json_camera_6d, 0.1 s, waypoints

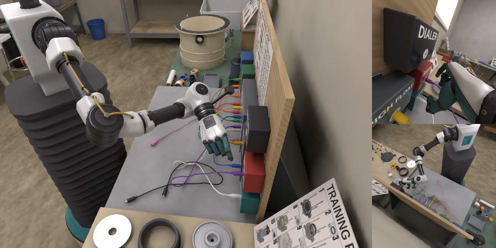R 136 97 797, 45 86 23, -3 27 -96, 37, tips 15 11 112, 15 83 113, 7 44 74, -10 40 63, -22 39 57. Base. Camera 1583, -5 -77 -64
{"arm": {"position": [0.136, 0.097, 0.797], "rotation": [0.894, -0.424, -0.145, -0.028, 0.269, -0.963], "gripper": 0.037, "thumb": [0.015, 0.011, 0.112], "index": [0.015, 0.083, 0.113], "middle": [0.007, 0.044, 0.074], "ring": [-0.010, 0.040, 0.063], "little": [-0.022, 0.039, 0.057]}, "base": [0.000, 0.000, 0.000]}

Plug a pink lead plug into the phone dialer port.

{"arm": {"position": [0.136, 0.039, 0.835], "rotation": [0.868, -0.496, -0.010, 0.176, 0.326, -0.929], "gripper": 0.037, "thumb": [0.014, 0.011, 0.113], "index": [0.015, 0.083, 0.114], "middle": [0.007, 0.043, 0.073], "ring": [-0.010, 0.040, 0.064], "little": [-0.022, 0.039, 0.059]}, "base": [0.000, 0.000, 0.000]}
